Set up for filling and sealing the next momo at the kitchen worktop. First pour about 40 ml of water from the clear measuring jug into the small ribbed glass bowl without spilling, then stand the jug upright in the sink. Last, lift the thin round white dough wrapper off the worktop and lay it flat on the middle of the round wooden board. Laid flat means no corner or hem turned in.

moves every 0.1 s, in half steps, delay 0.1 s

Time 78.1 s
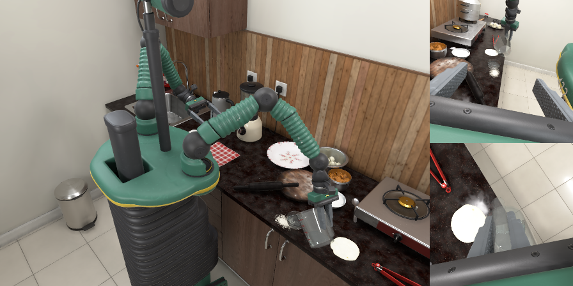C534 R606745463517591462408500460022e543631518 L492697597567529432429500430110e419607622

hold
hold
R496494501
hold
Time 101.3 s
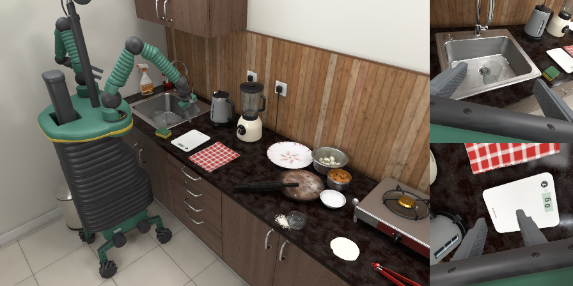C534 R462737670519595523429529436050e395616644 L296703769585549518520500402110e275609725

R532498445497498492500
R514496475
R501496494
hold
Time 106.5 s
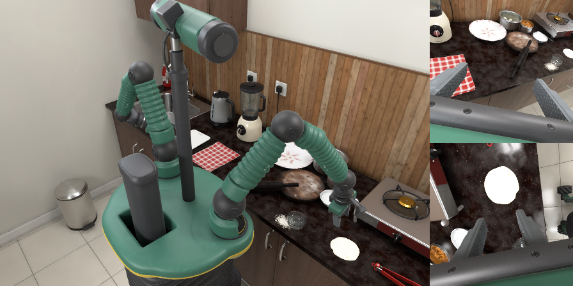C534 R620737465522595521430531435050e549617446 L450703574585549517520500402110e427609532

B500484500
B499489500
B500493500
hold
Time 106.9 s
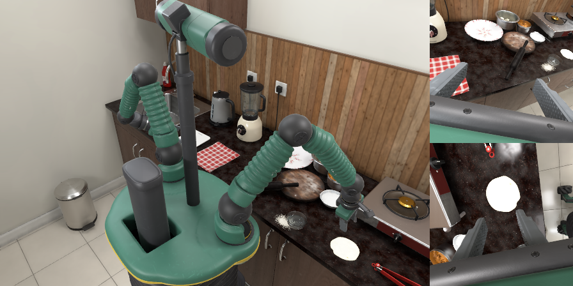C534 R624737460522595521430531435050e553617440 L453703570585549517520500402110e431609527

hold
hold
hold
hold
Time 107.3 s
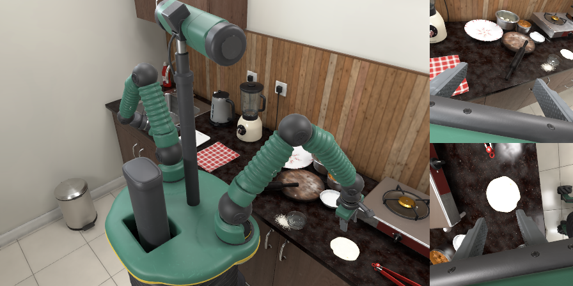C534 R624737460523595521430531435050e554617440 L453703570585549517520500402110e432609526

hold
R508526504496500505470
R517554513491500509500
R525580521488500511500
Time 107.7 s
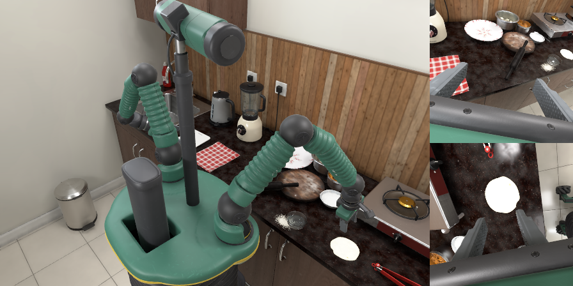C534 R625741461520596520430528435050e556618441 L453703570585549517520500402110e432609526

R529590526488500514500
R529596526488500514500
R527594525487502512500
R526594523487502512500
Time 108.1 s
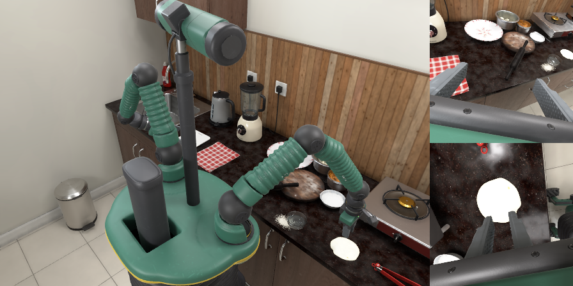C534 R631760467510599511427515433020e569633452 L453703570585549517520500402110e432609526

R524594523488500511500
R519590516491500509500
R511578509493500507500
R504560502495500503500
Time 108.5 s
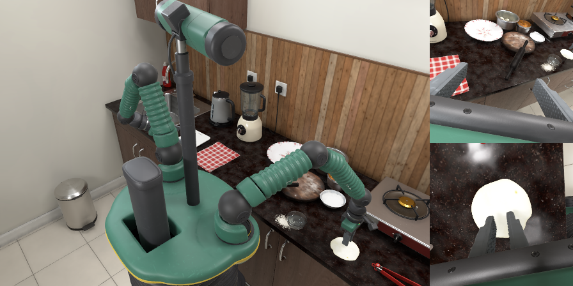C534 R635780471502600502426503432020e578654462 L453703570585549517520500402110e432609526

R500542500497500502500
R499520498
hold
R500498500
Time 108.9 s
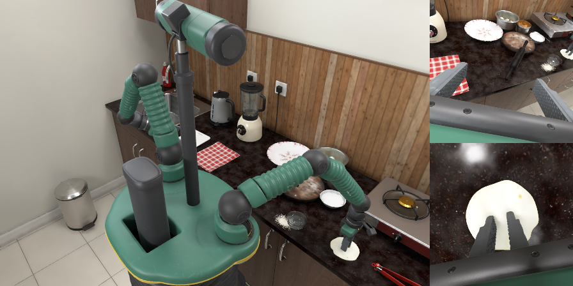C534 R636788471499600500426499432020e581665464 L453703570585549517520500402110e432609526

hold
hold
hold
hold
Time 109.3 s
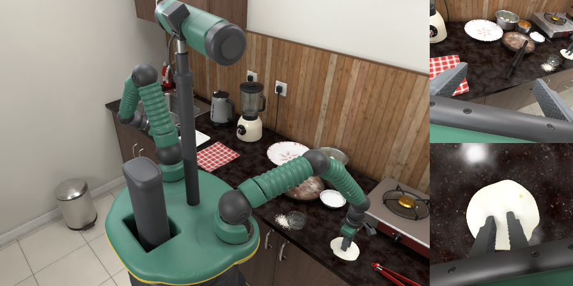C534 R636788471500600500426500432020e581665464 L453703570585549517520500402110e432609526

R499498498
R499502498
R499504498
R499504498
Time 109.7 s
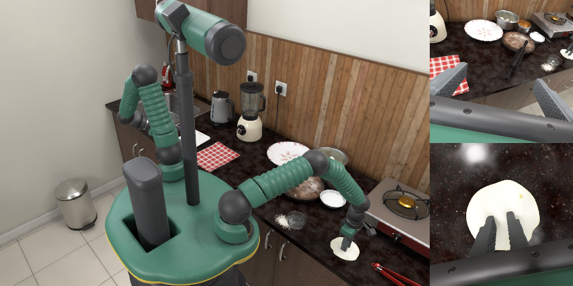C534 R636788471500600500426500432020e581665464 L453703570585549517520500402110e432609526

hold
hold
hold
R498504497
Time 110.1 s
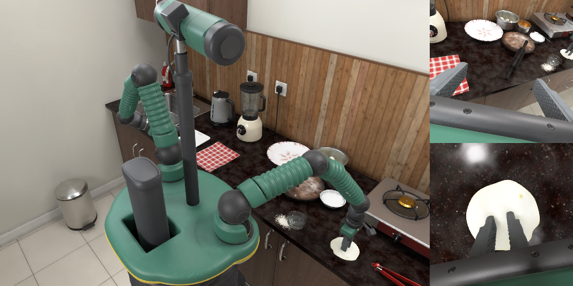C534 R636788471500600500426500432020e581665464 L453703570585549517520500402110e432609526

R491504491
R483504483
R474504474
R468504469
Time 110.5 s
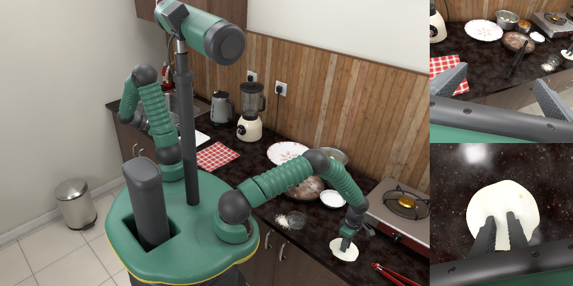C534 R634788470500600500426500432020e581664463 L453703570585549517520500402110e432609526

R465504468
R464504467
R465504468
R467504467
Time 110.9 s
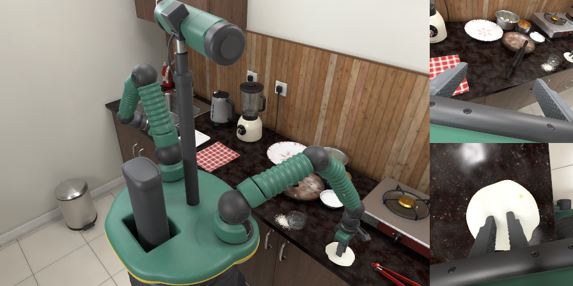C534 R628788464500600500426500432020e580659461 L453703570585549517520500402110e432609526

R466504466
R467504467
R471504474
R478504479
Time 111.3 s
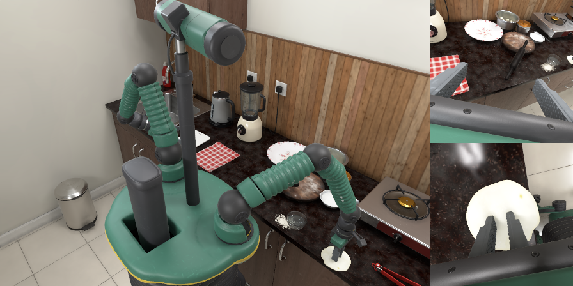C534 R622788458500600500426500432020e580654458 L453703570585549517520500402110e432609526

R486504488
R493504493
hold
hold
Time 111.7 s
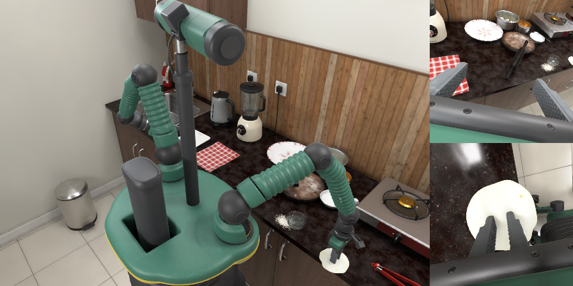C534 R620788457500600500426500432020e580653456 L453703570585549517520500402110e432609526

R491490491504500495500
R483482483510500490520
R478476476517500483500
R474476474521500478500
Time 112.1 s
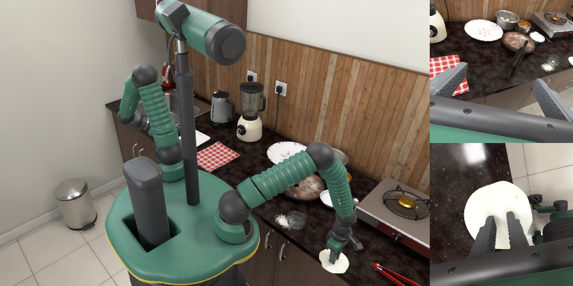C534 R618786455505600505426507433020e580649452 L453703570585549517519500402110e432609526

R473482475524500475500
R473488475525500473500
R475490476526500471500
R478488479528500470500
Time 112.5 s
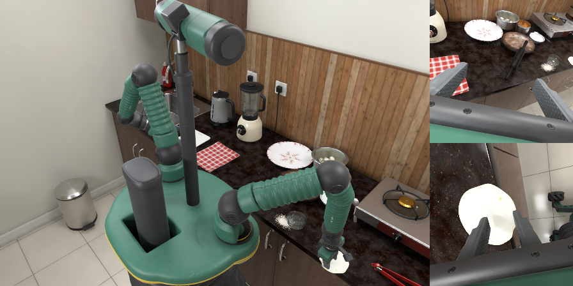C534 R612783450523595520430531435040e580644421 L453703570585549517519500402110e432609526

R478488479529500469500
R478492479529498469500
R478502484529498469500
R481514487531500471500
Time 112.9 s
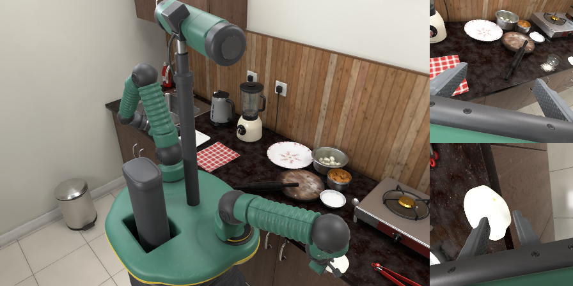C534 R608782445541583538439556444040e569657383 L453703570585549517519500402110e432609526

R482522488531500471500
R483526487528500470500
R483524490525500473500
R486518490519500479500
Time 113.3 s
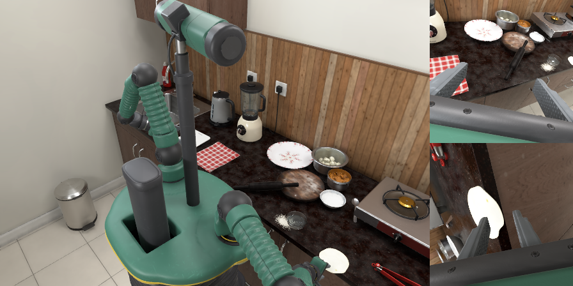C534 R605787442557563553453578457040e543686358 L453703569585549517519500402110e432609526

R491510494511500487500
hold
hold
hold
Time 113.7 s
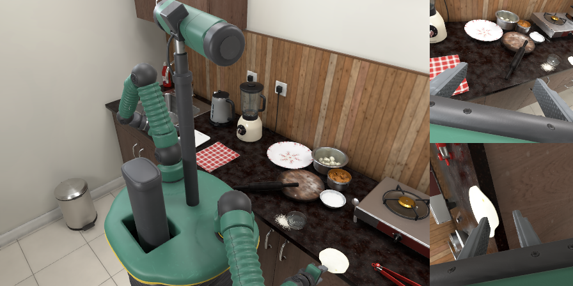C534 R603788442562555557460584463040e523703356 L453703570585549517520500402110e432609526

hold
hold
hold
R500498503
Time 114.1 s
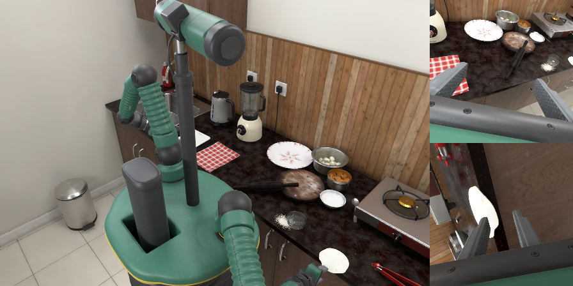C534 R603789441561555557460584463040e523703355 L453703570585549517520500402110e432609526

hold
hold
hold
R521500519
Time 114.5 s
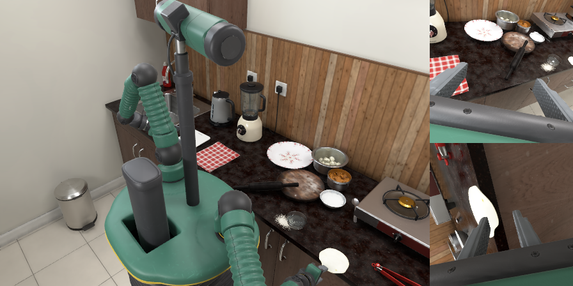C534 R603789442561555557460584463040e523703355 L453703570585549517520500402110e432609526

R542502539502500499500
R547502545
R540500535
R521490519
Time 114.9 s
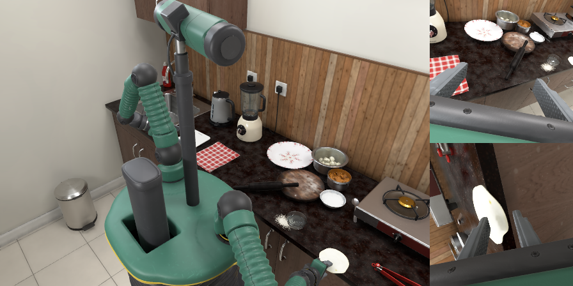C534 R611789449562554557460584463040e533704358 L453703570585549517520500402110e432609526

R503480505
R498476497
R496478498
R498486501
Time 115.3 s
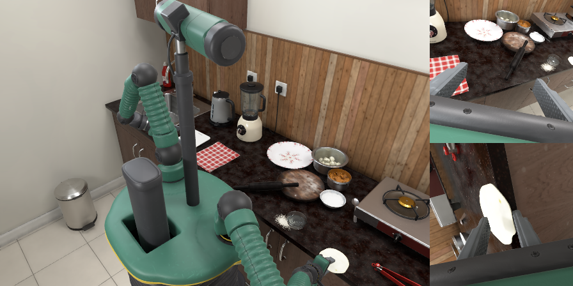C534 R613786450562554557460584463040e538702359 L453703570585549517520500402110e432609526

R500494500500500500473
R497502500
R495506496
hold
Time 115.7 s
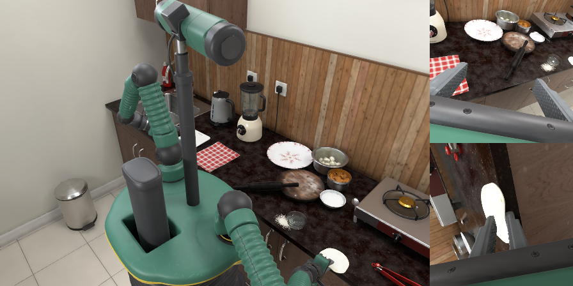C534 R612786450562554557460584463013e538700359 L453703570585549517520500402110e432609526

hold
hold
R500500500500500500497
hold
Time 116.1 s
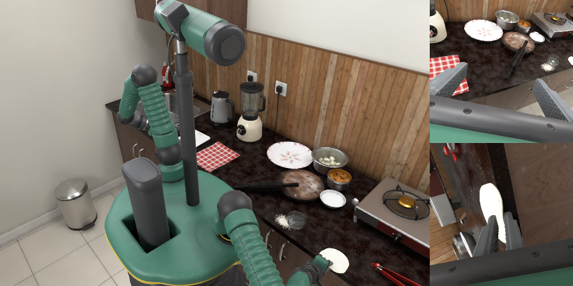C534 R612786449562554557460584463012e537701358 L453703570585549517520500402110e432609526

R500498500500500500497
hold
R500496500500500500497
hold
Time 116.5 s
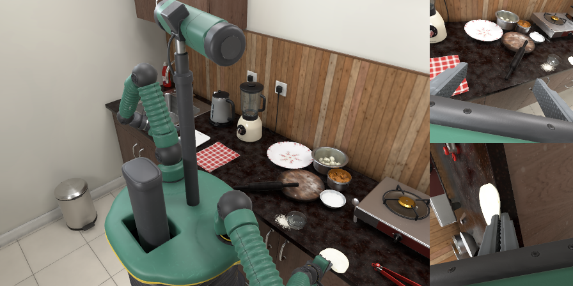C534 R612786449562554557460584463002e537701359 L453703570585549517520500402110e432609526

R498496501
R502484503498502501506
R506466505497500502500
R513446511494498505500
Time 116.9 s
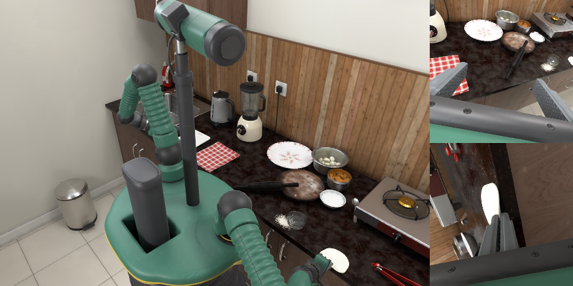C534 R612784450562555556459584463002e538700359 L453703570585549517520500402110e432609526

R516430516490496507500
R521412519488490511500
R524400523487486512500
R523394525485484513500
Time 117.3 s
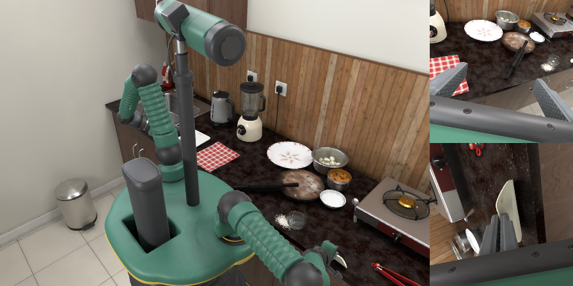C534 R616769453555563555456578455002e551678363 L453703570585549517520500402110e432609526

R522396524485484513500
R521404522487486512500
R517420517490488510500
R510452510495494506500
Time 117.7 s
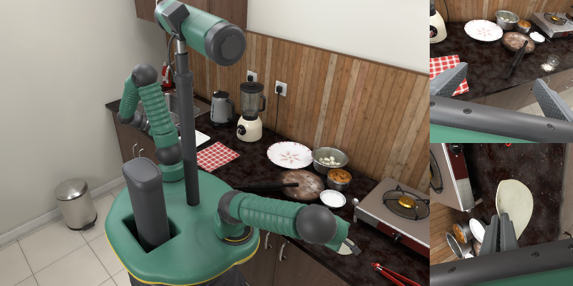C534 R621749458543573553455569443002e557645379 L453703570585549517520500402110e432609526

R504482502
hold
hold
hold
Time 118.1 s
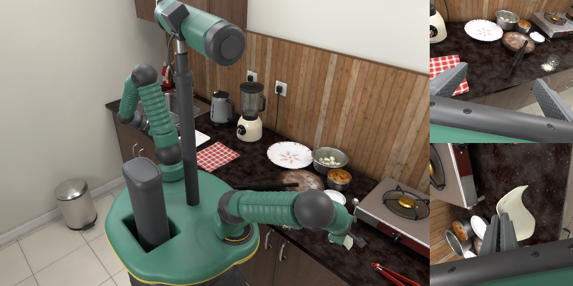C534 R622745458541574553454567441002e557638384 L453703570585549517520500402110e432609526

hold
hold
hold
hold
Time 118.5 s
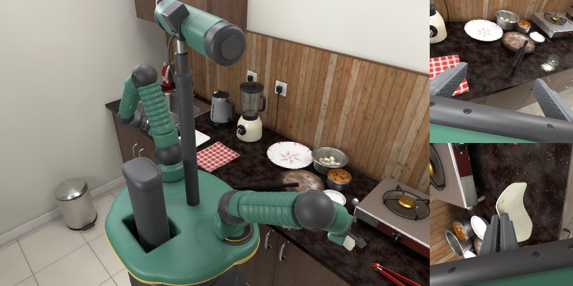C534 R622745458541574553454567441002e557638383 L453703570585549517520500402110e432609526

hold
hold
hold
hold
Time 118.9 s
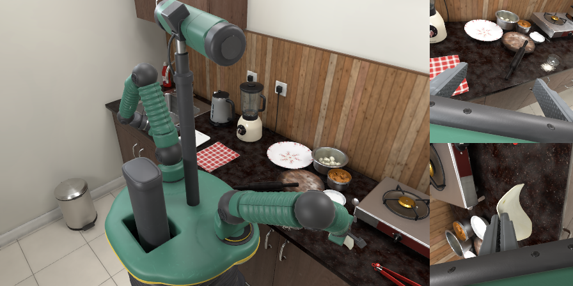C534 R622746458541574553454567441002e557638383 L453703570585549517520500402110e432609526

hold
hold
hold
hold
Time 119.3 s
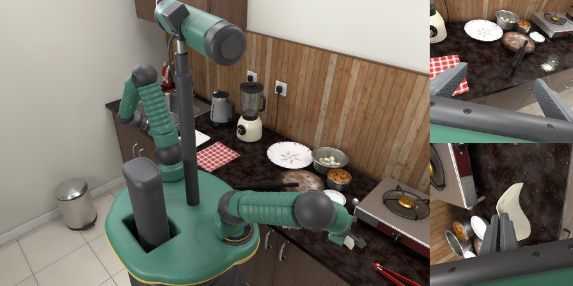C534 R622746458541574553454567441002e557638383 L453703570585549517520500402110e432609526

hold
hold
hold
hold
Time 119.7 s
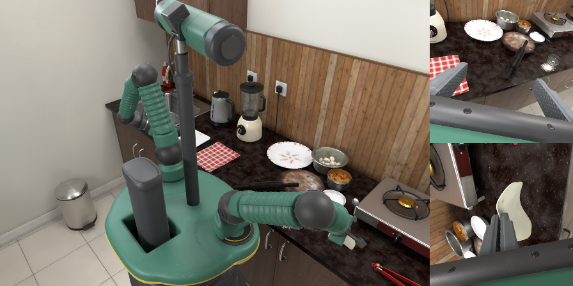C534 R622746458541574553454567441002e557638383 L453703570585549517520500402110e432609526

hold
hold
hold
hold
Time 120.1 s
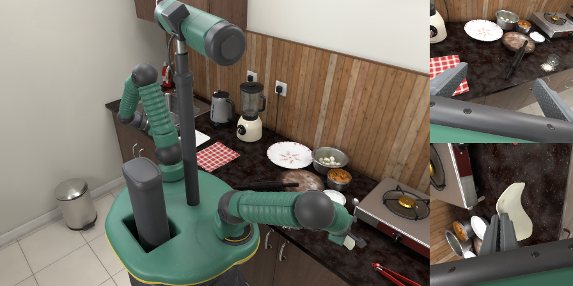C534 R622746458541574553454567441002e557638383 L453703570585549517520500402110e432609526

hold
hold
hold
hold
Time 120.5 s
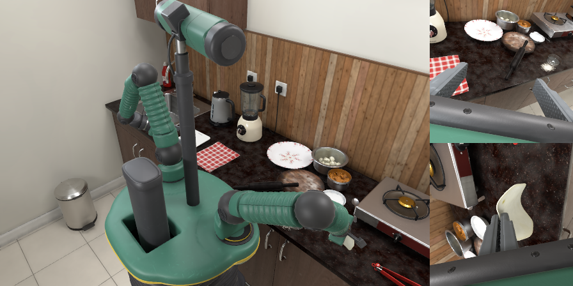C534 R622746458541574553454567441002e557638383 L453703570585549517520500402110e432609526

hold
hold
hold
hold
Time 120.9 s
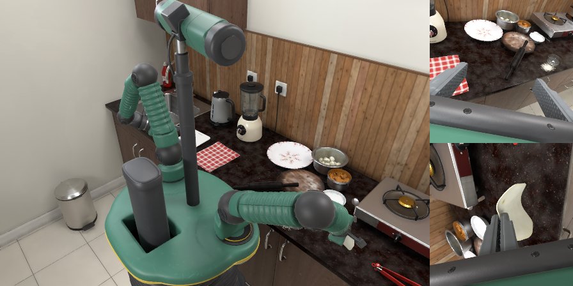C534 R622746458541574553454567441002e557638383 L453703570585549517520500402110e432609526

hold
hold
R494496533500490500500
R489494570500482500500
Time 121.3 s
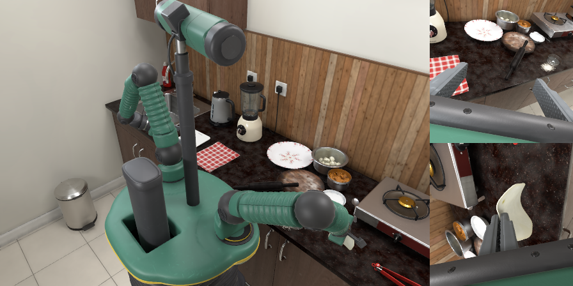C534 R622745459541574553455567441002e557638383 L453703570585549517520500402110e432609526

R487494598500478500500
R486494614500474500500
R483494620500472500500
R482492619502472499500
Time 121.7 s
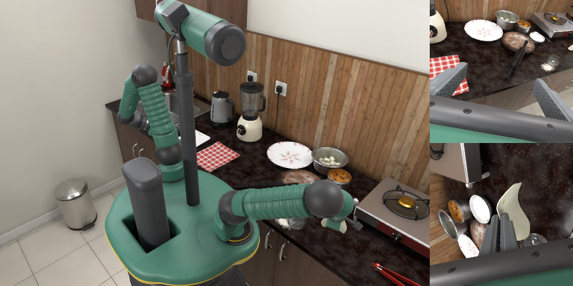C534 R619745480531575559466567434002e565638393 L453703570585549517520500402110e432609526

R482492616502472499500
R484492615502472499500
R484492615500472500500
R482492616500472500500
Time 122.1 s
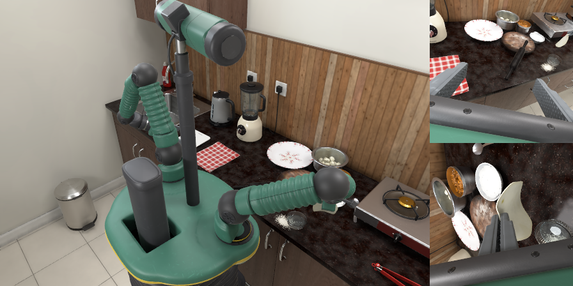C534 R616744504518574564480567429002e574640408 L453703570585549517520500402110e432609526

R482492616502472499500
R483492613502472499500
R483490613502472499500
R483490613502474499500
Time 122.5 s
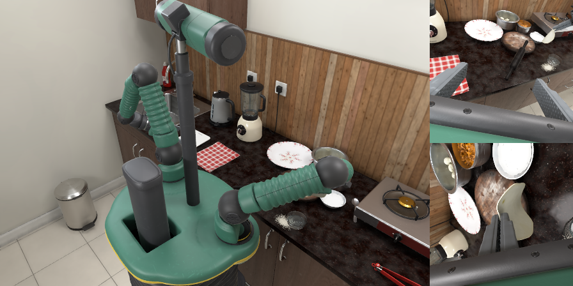C534 R612743529505574567495567426002e580644426 L453703570585549517520500402110e432609526

R483492613502474499500
R483494613502472499500
R483492613502472499500
R483494613502474499500e499568592
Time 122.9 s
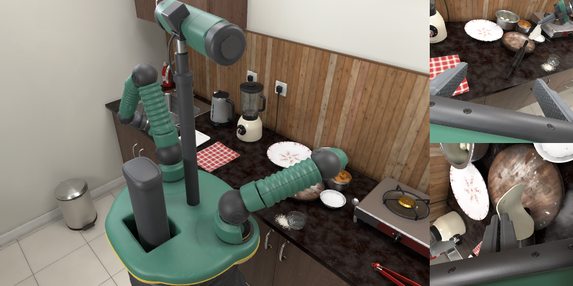C534 R608742553491574567510567427002e583652444 L453703570585549517520500402110e432609526

R484498612503476500500e490580599
R484508608504478499500
R481524597504486499500
R481538583506492501500
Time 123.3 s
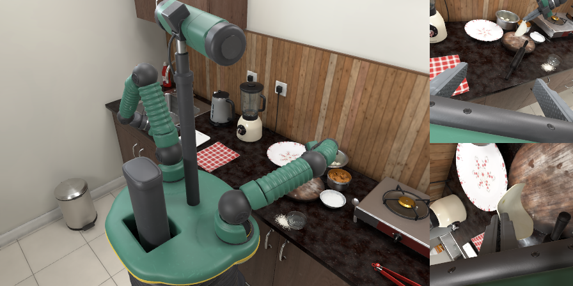C534 R604744576479573565522568430002e580668466 L453703570585549517520500402110e432609526

R484538563507498500500
R489534540
R498536514
R503542490
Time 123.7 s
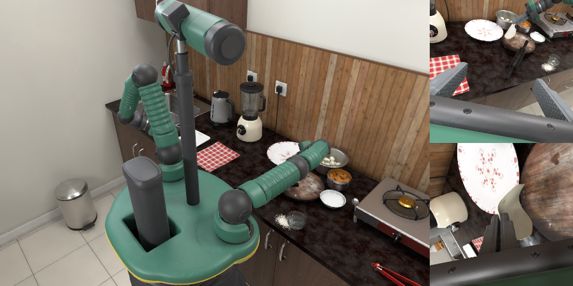C534 R601753588477571566523570433002e572684481 L453703570585549517520500402110e432609526

R509544474
R513540463503500500500
R511536457
R513534456503500500500
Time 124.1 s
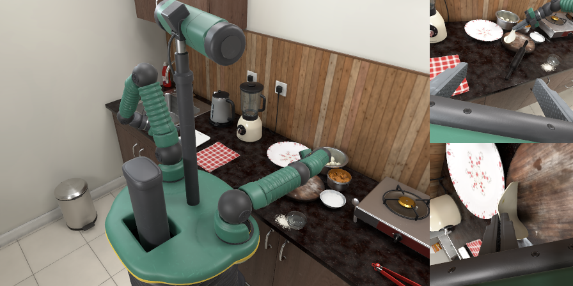C534 R603762584477570567523571433002e573690479 L453703570585549517520500402110e432609526

R513532456
R511534457503500500500
R511534457
R513534456501500502500
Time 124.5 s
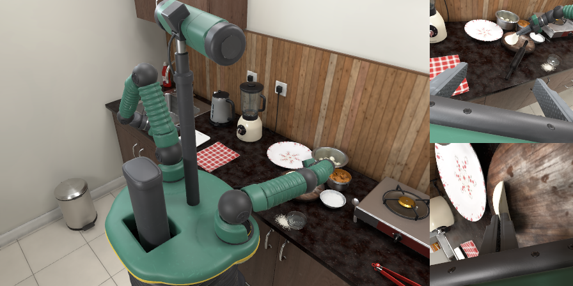C534 R605770575477569569523572435002e578691471 L453703570585549517520500402110e432609526

R513532453501500502500
R513528453
R513520449
R515510450
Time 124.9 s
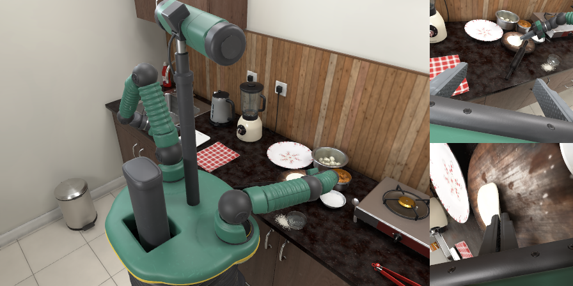C534 R608777566477568569522573435002e581695465 L453703570585549517520500402110e432609526

R510500466
R501498484
hold
hold
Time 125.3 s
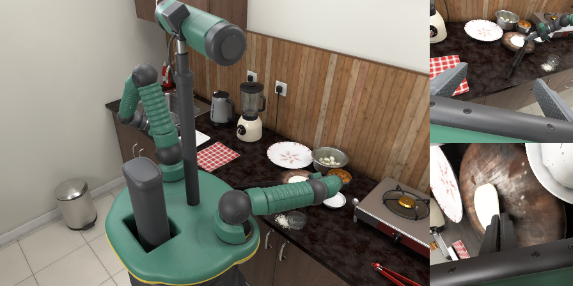C534 R610778561477569569522573435002e584694460 L453703570585549517520500402110e432609526

hold
hold
hold
R499496496
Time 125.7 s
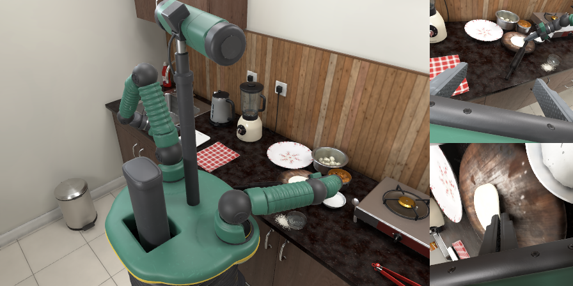C534 R610778561477569569522573435002e584694460 L453703570585549517520500402110e432609526

hold
hold
hold
R500492497502500499511
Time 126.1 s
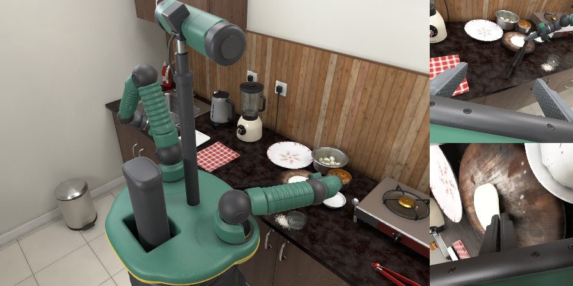C534 R610778561477569569522573435002e584694459 L453703570585549517520500402110e432609526

R499490496
R504490485
R508490470
R513484456
